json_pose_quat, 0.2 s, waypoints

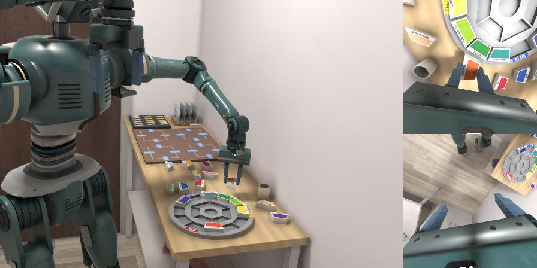R 336 -105 504, 0 0 -100, 0 100 0, 110. L 347 462 77, 0 -1 -100, -91 -41 1, 33. Base. Camera 940 -722 683, -50 81 -32, 83 55 7
{"right": {"position": [0.336, -0.105, 0.504], "rotation": [0.000, 0.000, 1.000, 0.000], "gripper": 0.110}, "left": {"position": [0.347, 0.462, 0.077], "rotation": [0.006, 0.839, -0.544, 0.003], "gripper": 0.033}, "base": [0.000, 0.000, 0.000]}

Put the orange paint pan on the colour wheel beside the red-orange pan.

{"right": {"position": [0.337, -0.105, 0.503]}, "left": {"position": [0.377, 0.408, 0.078], "rotation": [0.006, 0.766, -0.642, 0.002], "gripper": 0.028}}
